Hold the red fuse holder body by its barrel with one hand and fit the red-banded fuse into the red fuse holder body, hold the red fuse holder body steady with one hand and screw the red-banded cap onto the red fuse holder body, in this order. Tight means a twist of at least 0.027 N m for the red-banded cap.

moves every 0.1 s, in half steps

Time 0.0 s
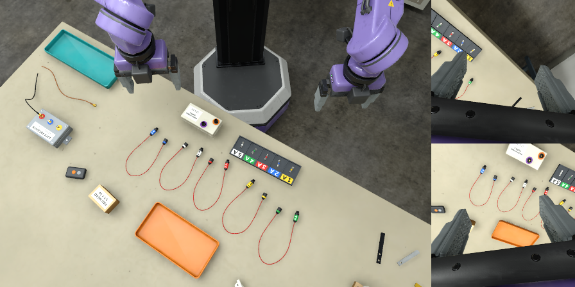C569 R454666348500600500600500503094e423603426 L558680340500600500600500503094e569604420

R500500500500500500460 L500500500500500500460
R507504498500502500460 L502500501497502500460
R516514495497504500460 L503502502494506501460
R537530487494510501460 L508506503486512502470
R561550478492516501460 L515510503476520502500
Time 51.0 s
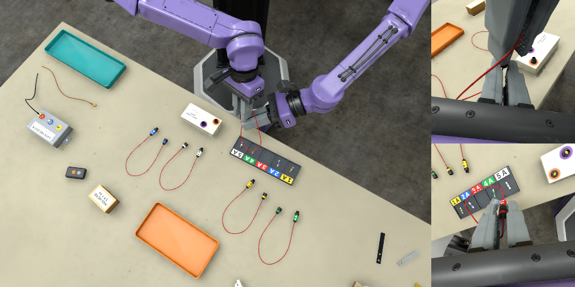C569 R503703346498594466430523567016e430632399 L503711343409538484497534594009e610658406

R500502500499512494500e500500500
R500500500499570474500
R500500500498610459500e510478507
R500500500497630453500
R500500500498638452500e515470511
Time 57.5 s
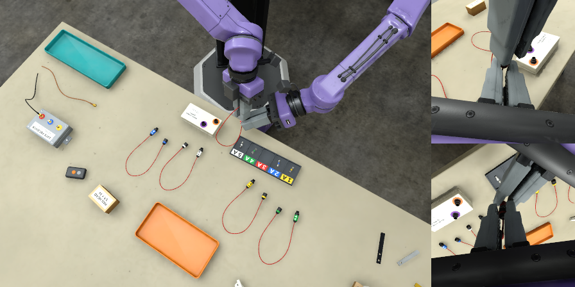C569 R503704346499594466562474426011e448610410 L503711343409538484497534594009e610658406

R500498500501486506505e494504495
R500500500501430526500
R500500500502390541500e459532475
R498500499502370548500
R500500500502364548500
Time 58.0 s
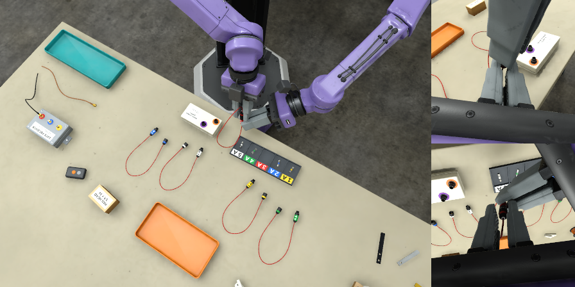C569 R503704346498594466592489464016e444613408 L503711343409538484497534594009e610658406

R500500500503362550500e459540475
R500500500502360551500
R500500500502360551500e462542477
R498500499502360551500
R500500500502360551500
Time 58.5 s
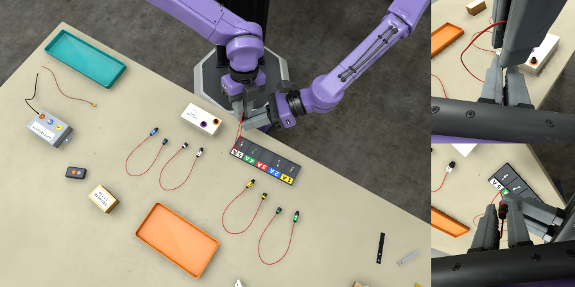C569 R503704346498594466584520550016e437620404 L503711343409538484497534594009e610658406

R500500500502360551500e472538484
R500500500502360551500
R499500502503362550500e475540484
R498500499503362550500
R498500499503362550500e479536487
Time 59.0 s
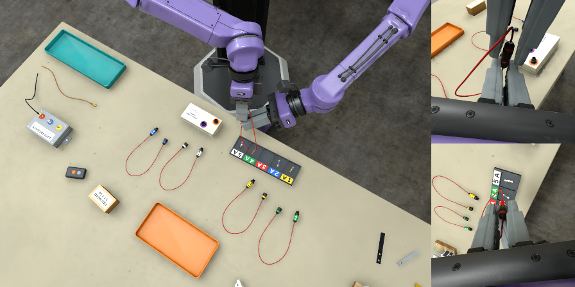C569 R503704346498594466505534594016e433627401 L503711343409538484497534594009e610658406

R500500500501360550500
R500500500501360550500e483536490
R500500500502366548500
R500500500501400536500
R500500500500446520491
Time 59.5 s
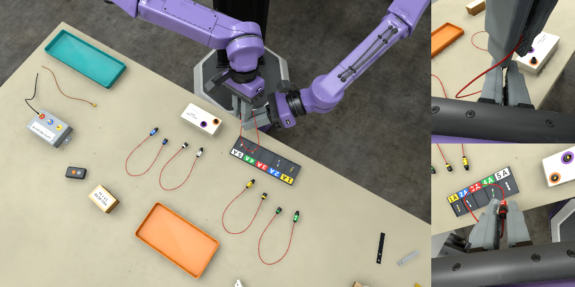C569 R503704346498594466426522564016e430633399 L503711343409538484497534594009e610658406

R500500500499514494500e500500500
R500500500499572474500
R500500500498612459500e510476507
R500500500498632452500
R500500500498640449500e515468511
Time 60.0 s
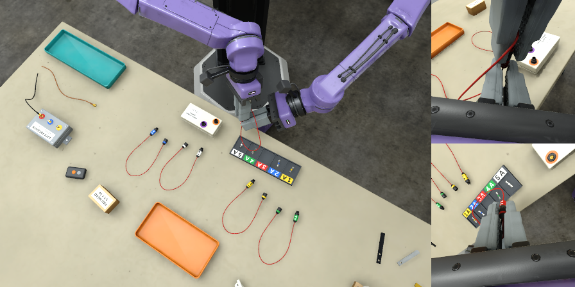C569 R503704346499594466470532590011e431630400 L503711343409538484497534594009e610658406

R499500502498642449500
R499498502498644449500e519468511
R499498502498644449500
R500500500498642449500e522466514
R500500500498642449500
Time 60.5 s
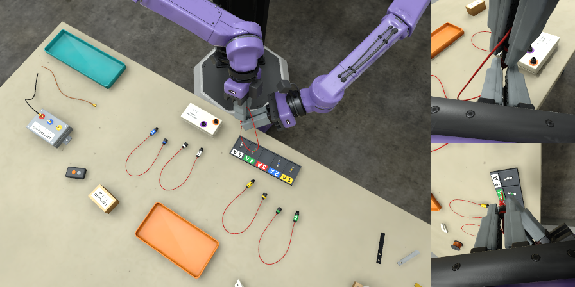C569 R503704346498594466563528573011e435624402 L503711343409538484497534594009e610658406

R500500500498642449500e525464516
R500498500498644449500
R500500500498644449500e529464518
R500500500497644446500
R500500500496642448500e533464522
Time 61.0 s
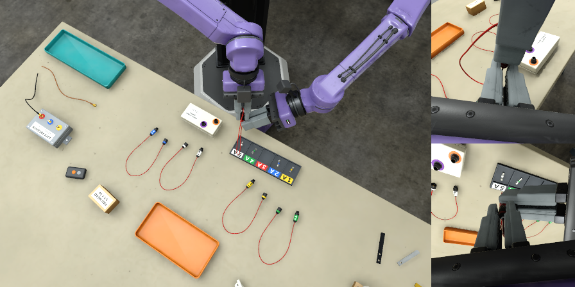C569 R503704346498594466600499491011e440617406 L503711343409538484497534594009e610658406

R500498500498640449500
R499498502499626454500
R500498500498606462500e532472521
R500500500498580472500
R500500500498556479500
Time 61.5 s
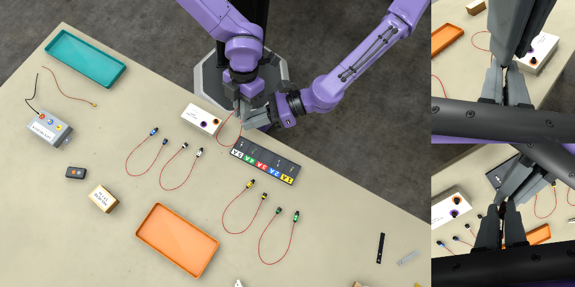C569 R503704346498594466565475428011e447611410 L503711343409538484497534594009e610658406

R500500500498534489500
hold
L500500500500498500500
hold
hold
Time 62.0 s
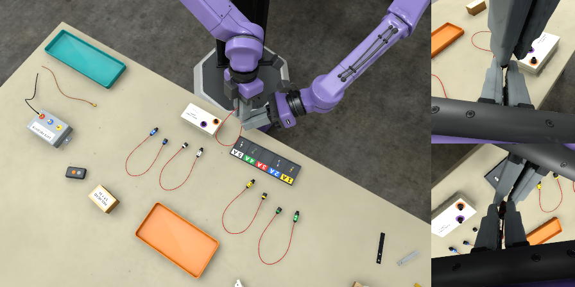C569 R503704346498594466556473422011e449610411 L503711343409538484497534594009e610658406

hold
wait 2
R499498502500500500513
R500494503
R500482507
R501466513
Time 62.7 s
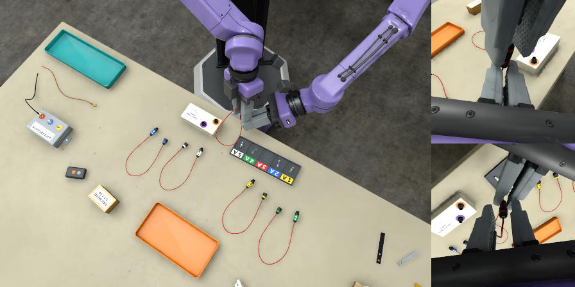C569 R503703346498594466556473422024e449609411 L503711343409538483497534594009e610658406

R497446520e478478523 L498500499498502499500
R491432526500496500500 L497500498495506496500
R471434526500488503500 L492500494488512489500
R451442523500478507500 L487502488483520483500
R426458520502468511500 L481502481475526477500
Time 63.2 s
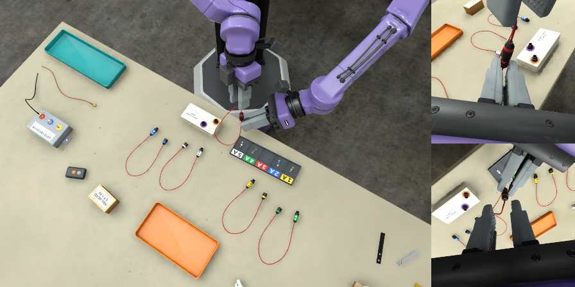C569 R500693350499594466559473424024e442605416 L503711343410540486503538592009e608656405

R407470516501462516500e404498529 L479504477472530474500
R395478515503458517500 L478504476468532472500
R391482514501454518500 L478504476467534471500
R388482515501454518500 L478504476468534469500
R388484515501452518500e391528541 L478504476468534469500
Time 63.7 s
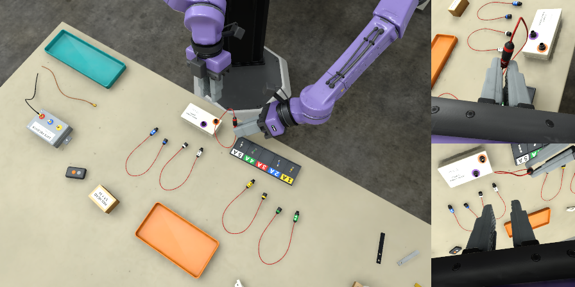C569 R482688353499594466580480443024e424605423 L499712338416554495529552580009e596651400

R386484514501452518500e391536544 L478502476468534469500
R388484515501452518500e393544545 L478504476467534471500
R389484513501454518500 L476504475467534471500
R396486513503458517500 L479504475467534471500
R416488510502466514500 L478504476467534471500
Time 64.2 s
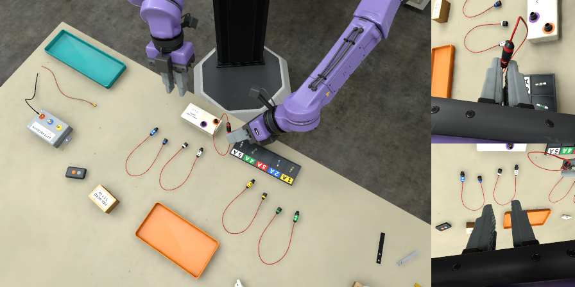C569 R461685355499594466595490470024e404612431 L494713334427568500555559559009e583649397

R440492508502474511500 L478504476468534469500
R462496505 L478504476468534469500
R482498501 L479504475468534469500
L479504475467534471500
L478504476467534471500
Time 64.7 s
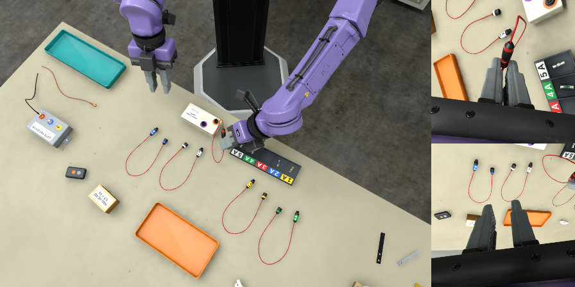C569 R453684356498594466598495481024e398616435 L490714329442581499577556532009e569648396

L478504476467534471500
L478504476467534471500
L476504475467534471500
L478504476467534471500
L478506476467534471500
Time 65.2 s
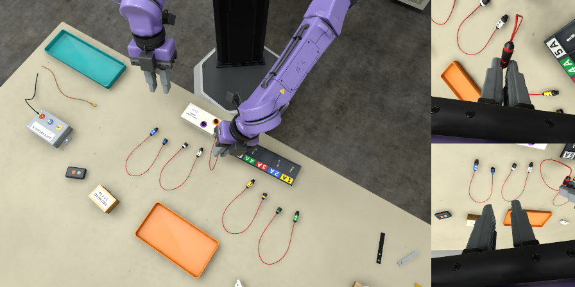C569 R453684356498594466598495481024e398616435 L486715325457590492590544502009e556650398

L478508476467534471500
L483518480467534471500
L486534482467534471500
L492552487467534471500
L497570490468534472500
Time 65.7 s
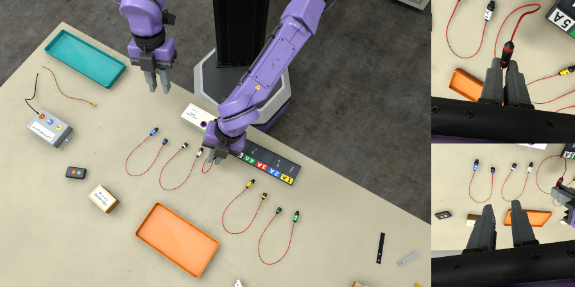C569 R453684356498594466598495481024e398616435 L483719321471594481594524474009e545656401

L503578492468532472500
L505580494470530473500
L504572495477524478500
L502560497483518485500
L501542498489510492500
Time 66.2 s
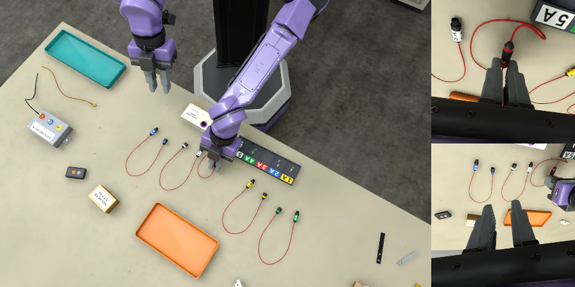C569 R453684356498594466598495481024e398616435 L483733320482593469589503455009e542660402

L500528500
L500516500
hold
hold
hold
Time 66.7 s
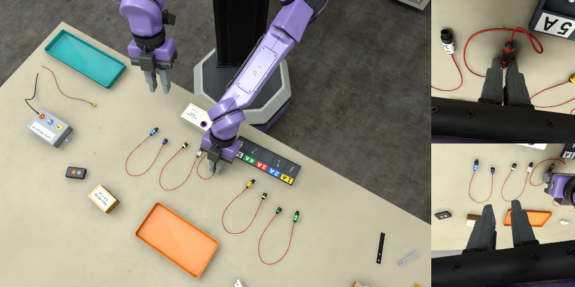C569 R453684356498594466598495481024e398616435 L483736320482593467588500453009e541661402

L500500500500500500515
hold
hold
hold
L502498501
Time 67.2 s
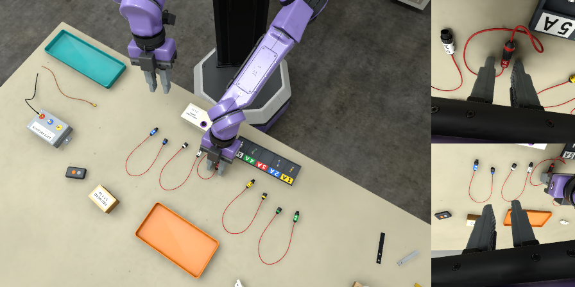C569 R453684356498594466598495481024e398616435 L483736320482593467588500453024e541662402

L502488501
Re499500502 L502476504e515480493
L506452512
L512432524
L522410541
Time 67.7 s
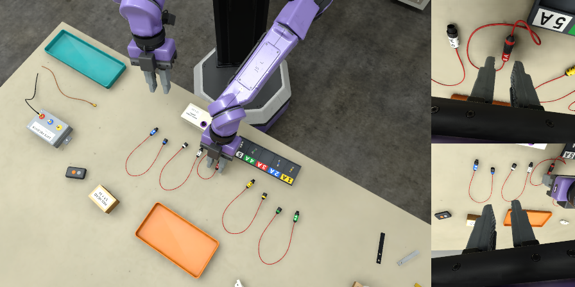C569 R453684356498594466598495481024e398616435 L484731321482593466588500453024e545655401

L530402554
L530410557
L526426549
L518454533503500500500
hold
